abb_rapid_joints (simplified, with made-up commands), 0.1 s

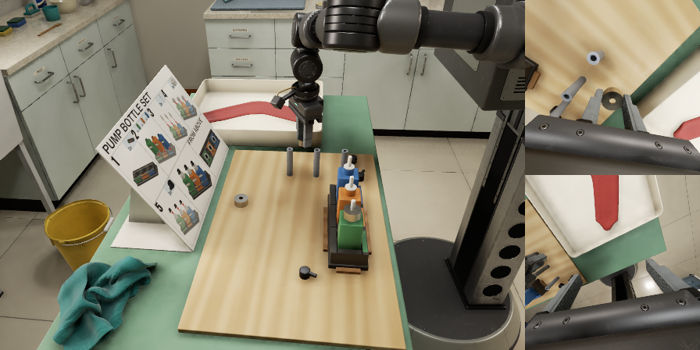R joints 138 26 -126 128 -55 27 -156, 421 -202 273, 0 0 -100, -31 -95 0, 110. L joints 98 5 -111 92 -69 7 17, 514 52 90, 0 0 -100, 35 -94 1, 33. Torso joints 744. Camera 577 1007 668, 4 -81 -59, -100 -3 -4
T_ROB_R: MoveAbsJ [137.8,25.9,-126.3,127.5,-55.0,26.5,-155.7], v10, fine, tool0;
T_ROB_R: g_MoveTo 110.0;
T_ROB_L: MoveAbsJ [98.4,5.4,-111.4,92.0,-68.8,7.4,17.1], v10, fine, tool0;
T_ROB_L: g_MoveTo 33.2;
Set_torso [743.7];

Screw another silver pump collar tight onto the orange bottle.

T_ROB_R: MoveAbsJ [137.8,25.8,-126.2,127.4,-55.0,26.5,-155.6], v10, fine, tool0;
T_ROB_L: MoveAbsJ [104.3,11.9,-110.6,100.8,-69.9,10.6,41.9], v400, fine, tool0;
T_ROB_L: g_MoveTo 29.5;
